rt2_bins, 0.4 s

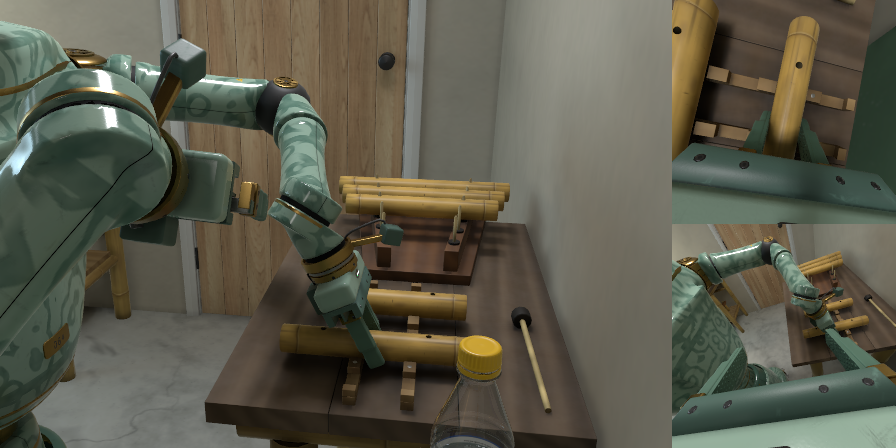R 418 -162 1101, -7 90 -44, 100 3 -9, 110. L 567 68 826, 44 0 -90, -1 -100 0, 37. Base. Camera 622 -696 1287, -13 93 -35, 99 14 0

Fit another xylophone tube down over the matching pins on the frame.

0 128 128 128 128 128 128 0 128 128 138 128 128 128 255 128 128 128
